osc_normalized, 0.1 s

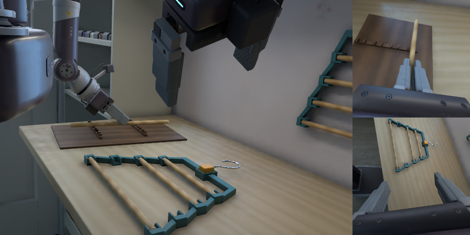R 303 -193 280, 23 64 -73, 92 10 37, 94. L 373 470 60, 76 4 -65, 4 -100 0, 11. Base. Camera 131 -526 315, 37 90 -23, 93 -37 7

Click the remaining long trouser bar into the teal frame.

[-0.002, -0.003, 0.000, 0.000, 0.000, 0.000, -1.00, -0.009, -0.095, 0.039, -0.002, -0.002, -0.100, 1.00, 0.000, 0.000, 0.000]
